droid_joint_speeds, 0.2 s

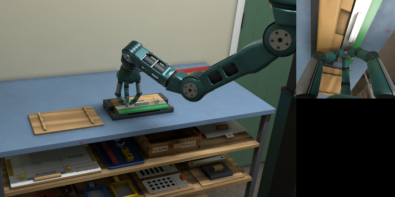R joints 54 42 70 -29 -84 -135, 365 -480 64, 0 1 -100, 22 97 1, 11, tips 0 -12 151, 12 7 150, -13 8 151. Torso joints 648. Base. Camera 921 876 772, -39 -82 -43, -91 40 7

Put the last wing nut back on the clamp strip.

[-0.01, 0.01, -0.06, -0.01, 0.03, 0.03, 1.00, 0.000, 0.000, 0.000, 0.000, 0.000, 0.000, 0.000, 0.000, 0.000, 0.000, 0.000, 0.000, 0.00]
